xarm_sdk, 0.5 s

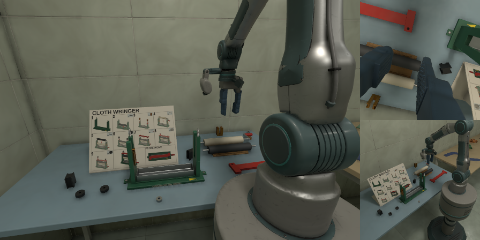R 420 87 272, 0 0 -100, -23 97 0, 38. Base. Camera -294 220 481, 94 8 -33, 8 -100 -2
arm.set_servo_cartesian([419.9, 86.9, 272.3, -180.0, -0.1, -166.8])
arm.set_gripper_position(359)
base.move(0.0, 0.0, 0.0)

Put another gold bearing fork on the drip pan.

arm.set_servo_cartesian([507.2, 72.8, 234.2, -176.7, 2.1, -145.5])
base.move(0.0, 0.2, 0.0)
